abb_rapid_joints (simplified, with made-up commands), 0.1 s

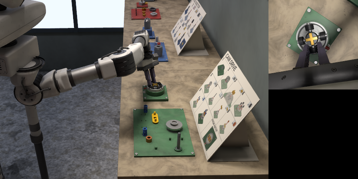R joints -18 103 -98 82 -90 95 127, 607 468 943, 27 -15 -95, -49 -87 0, 21. Torso joints 625. Base. Camera 924 -1001 1734, -23 84 -49, 97 26 -1
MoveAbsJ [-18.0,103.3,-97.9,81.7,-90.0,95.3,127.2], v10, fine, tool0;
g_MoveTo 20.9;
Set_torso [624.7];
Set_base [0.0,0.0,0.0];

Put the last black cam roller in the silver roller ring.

g_MoveTo 35.9;
